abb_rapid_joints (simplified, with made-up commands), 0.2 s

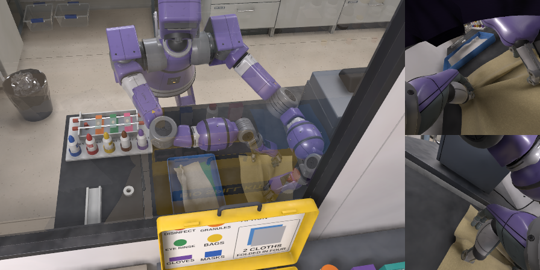R joints 101 -9 -90 77 60 -53 15, 423 275 21, 0 0 -100, 27 96 0, 62, tips 15 8 124, 21 85 125, 4 85 125, -12 86 122. L joints 91 35 -45 49 92 -93 -93, 579 256 15, 0 0 -100, 15 99 0, 0, tips 17 -64 118, 21 -75 125, 4 -69 124, -13 -69 122. Torso joints 340. Base. Camera 1152 -252 1169, -61 22 -76, 28 96 5
T_ROB_R: MoveAbsJ [101.0,-9.1,-89.7,76.9,59.6,-52.7,15.0], v10, fine, tool0;
T_ROB_R: g_MoveTo 61.9;
T_ROB_R: Set_thumb [15.1,8.2,124.5];
T_ROB_R: Set_index [20.5,85.4,125.1];
T_ROB_R: Set_middle [4.1,84.8,125.0];
T_ROB_R: Set_ring [-12.3,86.3,121.7];
T_ROB_L: MoveAbsJ [91.1,35.0,-45.5,49.4,92.0,-93.3,-93.0], v10, fine, tool0;
T_ROB_L: g_MoveTo 0.0;
T_ROB_L: Set_thumb [17.1,-63.5,118.1];
T_ROB_L: Set_index [20.9,-74.7,125.5];
T_ROB_L: Set_middle [3.5,-68.5,124.0];
T_ROB_L: Set_ring [-12.6,-68.8,121.9];
Set_torso [339.7];
Set_base [0.0,0.0,0.0];

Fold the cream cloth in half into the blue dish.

T_ROB_R: MoveAbsJ [101.5,-11.3,-90.4,73.3,61.1,-51.4,13.8], v80, fine, tool0;
T_ROB_R: g_MoveTo 62.1;
T_ROB_R: Set_thumb [15.2,8.1,124.5];
T_ROB_R: Set_index [20.5,85.6,125.1];
T_ROB_R: Set_middle [4.1,85.0,125.1];
T_ROB_R: Set_ring [-12.4,86.1,121.7];
T_ROB_L: MoveAbsJ [90.9,34.7,-45.7,49.1,91.7,-92.8,-93.3], v10, fine, tool0;
T_ROB_L: Set_thumb [18.4,-74.0,112.0];
T_ROB_L: Set_index [20.4,-59.4,122.3];
T_ROB_L: Set_middle [3.9,-65.2,123.1];
Set_torso [340.6];
Set_base [-0.2,0.1,0.0];
